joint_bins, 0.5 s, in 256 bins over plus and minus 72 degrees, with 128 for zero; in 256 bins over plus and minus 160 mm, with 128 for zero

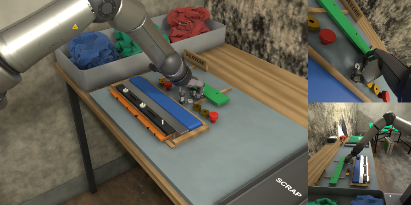R joints 119 5 9 82 -94 -8 88, 625 -129 19, 0 0 -100, 100 0 0, 12, tips 14 22 91, 14 57 92, 5 36 60, -8 35 52. Torso joints 747. Base. Camera 85 -756 582, 44 69 -57, 83 -55 -3

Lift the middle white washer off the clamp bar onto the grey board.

132 130 131 130 138 125 116 40 128 128 128 128 128 128 128 128 128 128 128 129 128 128 128 128
